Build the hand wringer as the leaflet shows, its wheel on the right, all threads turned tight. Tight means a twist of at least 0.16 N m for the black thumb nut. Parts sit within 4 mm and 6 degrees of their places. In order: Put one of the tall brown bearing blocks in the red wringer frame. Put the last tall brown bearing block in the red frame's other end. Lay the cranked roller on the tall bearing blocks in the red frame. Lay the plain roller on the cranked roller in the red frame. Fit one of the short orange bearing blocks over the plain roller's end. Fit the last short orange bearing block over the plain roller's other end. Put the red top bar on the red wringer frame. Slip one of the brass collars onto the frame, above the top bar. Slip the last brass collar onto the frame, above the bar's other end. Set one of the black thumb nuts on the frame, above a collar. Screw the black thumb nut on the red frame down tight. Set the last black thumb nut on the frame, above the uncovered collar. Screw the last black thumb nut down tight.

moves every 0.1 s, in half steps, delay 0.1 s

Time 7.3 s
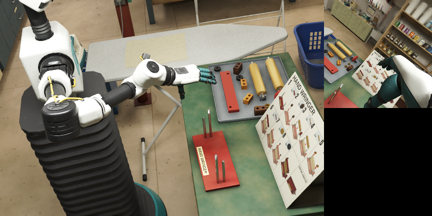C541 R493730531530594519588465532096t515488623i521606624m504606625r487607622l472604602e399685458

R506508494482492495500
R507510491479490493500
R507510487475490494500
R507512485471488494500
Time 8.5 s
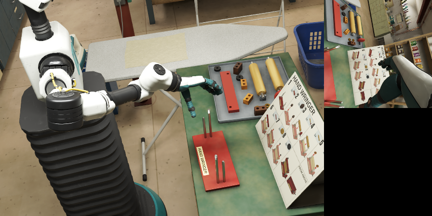C541 R499738517545584471567489573096t515488623i521606624m504606625r487607622l472604602e403679462

R516512473441468494500
R518510471439466494500
R520508472437464495500
R520506472434460497500
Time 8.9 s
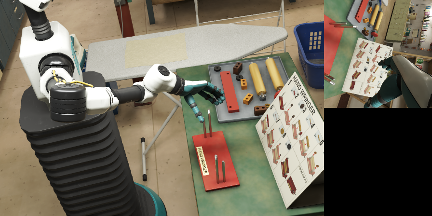C541 R503740509559564450547523585096t515488623i521606624m504606625r487607622l472604602e407674465

R522506476434458497500
R523504480432458499500
R523502482432456499500
R523500486430454501500
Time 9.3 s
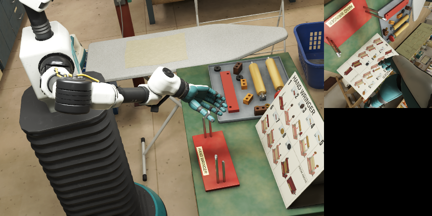C541 R508741504575538446524561576096t515488623i521606624m504606625r487607622l472604602e412671470

R523502490430454503500
R524502494430452505500
R524502498430452505500
R522504502430452507500
